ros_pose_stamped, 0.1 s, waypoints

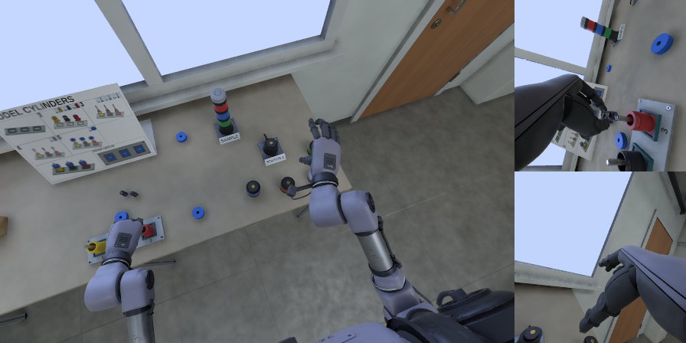R 457 -265 1124, 72 -12 -68, 57 -46 68, 96, tips 15 -12 123, 26 105 124, 5 106 125, -16 106 122, -40 102 103. L 430 328 971, 48 35 -81, -78 58 -21, 4, tips 16 -33 124, 22 -59 125, 5 -45 62, -12 -43 55, -28 -40 51. Base. Camera 213 -19 1685, 34 -12 -93, -34 -94 0
right_pose: {position: {x: 0.4568, y: -0.2655, z: 1.1243}, orientation: {x: 0.796, y: 0.455, z: 0.307, w: 0.254}}
right_gripper: {position: 0.0960}
right_thumb: {thumb_x: 0.0150, thumb_y: -0.0120, thumb_z: 0.1231}
right_index: {index_x: 0.0259, index_y: 0.1054, index_z: 0.1244}
right_middle: {middle_x: 0.0050, middle_y: 0.1063, middle_z: 0.1253}
right_ring: {ring_x: -0.0161, ring_y: 0.1062, ring_z: 0.1217}
right_little: {little_x: -0.0397, little_y: 0.1020, little_z: 0.1032}
left_pose: {position: {x: 0.4299, y: 0.3282, z: 0.9705}, orientation: {x: -0.454, y: 0.835, z: 0.040, w: 0.309}}
left_gripper: {position: 0.0040}
left_thumb: {thumb_x: 0.0159, thumb_y: -0.0333, thumb_z: 0.1240}
left_index: {index_x: 0.0215, index_y: -0.0594, index_z: 0.1250}
left_middle: {middle_x: 0.0050, middle_y: -0.0452, middle_z: 0.0625}
left_ring: {ring_x: -0.0118, ring_y: -0.0426, ring_z: 0.0554}
left_little: {little_x: -0.0277, little_y: -0.0401, little_z: 0.0506}
base: {forward: 0.0000, left: 0.0000, turn_left: 0.000}

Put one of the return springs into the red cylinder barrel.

right_pose: {position: {x: 0.4568, y: -0.2656, z: 1.1247}, orientation: {x: 0.796, y: 0.455, z: 0.307, w: 0.254}}
left_pose: {position: {x: 0.4293, y: 0.3283, z: 0.9658}, orientation: {x: -0.456, y: 0.835, z: 0.037, w: 0.305}}
left_gripper: {position: 0.0000}
left_thumb: {thumb_x: 0.0177, thumb_y: -0.0441, thumb_z: 0.1208}
left_index: {index_x: 0.0206, index_y: -0.0498, index_z: 0.1222}
left_middle: {middle_x: 0.0050, middle_y: -0.0445, middle_z: 0.0633}
left_ring: {ring_x: -0.0116, ring_y: -0.0426, ring_z: 0.0553}
left_little: {little_x: -0.0273, little_y: -0.0393, little_z: 0.0513}
base: {forward: -0.0001, left: -0.0007, turn_left: 0.000}
